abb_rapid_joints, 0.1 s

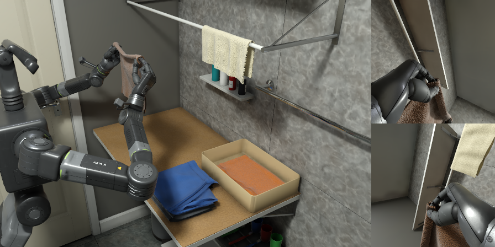R joints 73 37 -70 117 115 52 30, 451 -32 1390, 9 77 64, 74 -48 47, 0, tips 15 40 123, 16 54 124, 7 45 63, -10 42 56, -22 42 51. L joints 50 61 -36 111 60 29 101, 451 215 1382, -4 -86 50, -76 -30 -58, 0, tips 15 -40 123, 17 -54 125, 7 -45 63, -10 -43 56, -22 -42 51. Torso joints 330. Base. Camera -52 -1256 1806, 44 77 -46, 86 -50 -1
T_ROB_R: MoveAbsJ [73.3,37.1,-69.5,117.3,114.8,51.7,30.2], vmax, fine, tool0;
T_ROB_R: g_MoveTo 0.0;
T_ROB_R: Set_thumb [15.3,39.6,123.3];
T_ROB_R: Set_index [16.5,54.1,124.4];
T_ROB_R: Set_middle [6.9,44.8,63.1];
T_ROB_R: Set_ring [-9.8,42.5,55.9];
T_ROB_R: Set_little [-21.8,41.9,50.9];
T_ROB_L: MoveAbsJ [49.8,61.3,-36.4,110.5,60.3,29.2,100.5], vmax, fine, tool0;
T_ROB_L: g_MoveTo 0.0;
T_ROB_L: Set_thumb [15.4,-39.7,123.3];
T_ROB_L: Set_index [16.6,-53.8,124.8];
T_ROB_L: Set_middle [6.7,-44.8,63.1];
T_ROB_L: Set_ring [-10.1,-42.8,55.7];
T_ROB_L: Set_little [-21.9,-41.6,50.8];
Set_torso [329.9];
Set_base [0.0,0.0,0.0];

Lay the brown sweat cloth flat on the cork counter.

T_ROB_R: MoveAbsJ [74.3,40.5,-70.2,117.1,113.0,47.7,31.1], vmax, fine, tool0;
T_ROB_R: Set_thumb [19.3,69.7,108.2];
T_ROB_R: Set_index [22.4,25.4,108.4];
T_ROB_R: Set_middle [6.8,44.3,63.0];
T_ROB_R: Set_ring [-9.8,42.5,55.8];
T_ROB_R: Set_little [-21.5,41.6,51.1];
T_ROB_L: MoveAbsJ [52.4,62.1,-39.2,109.0,55.5,30.1,102.1], vmax, fine, tool0;
T_ROB_L: Set_thumb [19.4,-69.6,108.3];
T_ROB_L: Set_index [22.6,-23.7,107.7];
T_ROB_L: Set_middle [6.7,-44.4,63.0];
T_ROB_L: Set_ring [-10.6,-42.3,56.2];
T_ROB_L: Set_little [-21.2,-40.8,51.5];
